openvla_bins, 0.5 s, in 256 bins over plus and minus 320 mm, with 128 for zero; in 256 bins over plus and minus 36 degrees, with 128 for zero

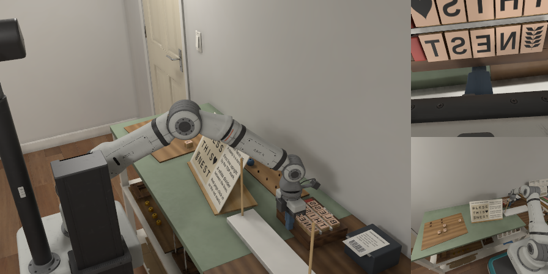R 281 296 1439, 5 89 45, 38 40 -83, 0. Base. Camera 978, -5 -89 -46

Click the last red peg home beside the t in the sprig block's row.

129 128 128 129 128 128 0 128 128 128
